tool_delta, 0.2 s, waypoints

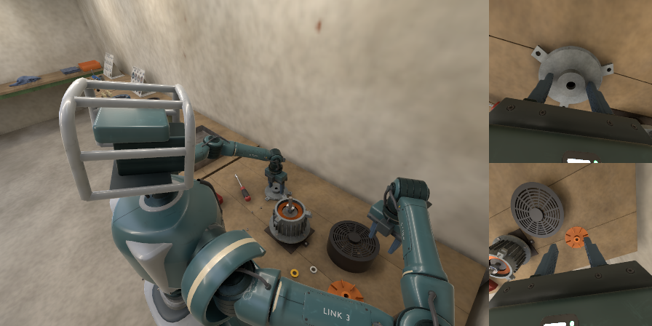R 347 617 372, -1 100 1, 51 1 -86, 50. L 88 838 843, 1 100 0, 69 -1 -72, 64. Base. Camera 869, -6 61 79, 100 10 0

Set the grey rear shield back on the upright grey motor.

L500500500500500500462
